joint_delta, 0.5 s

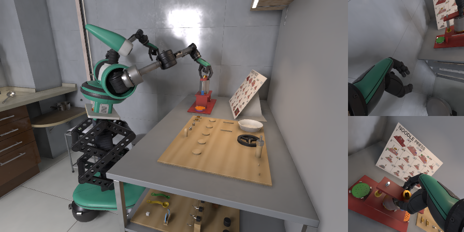R joints 129 15 -105 55 -103 92 -100, 701 -153 222, 1 0 -100, 71 -70 1, 35, tips 15 22 124, 24 72 125, 6 72 125, -10 43 56, -22 42 51. L joints 150 67 -92 114 94 -92 48, 468 240 329, 6 0 -100, -100 0 -6, 28, tips 16 -25 124, 24 -68 126, 6 -68 125, -10 -40 66, -22 -39 59. Torso joints 158. Base. Camera -146 -1323 447, 42 84 -35, 89 -45 0

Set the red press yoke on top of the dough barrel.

R497502499504498497504504t500498500i500502500m500502500r500500500l500500500 L500500500500500500500499t500500500i500500500m500500500r500500500l500500500 B500500500
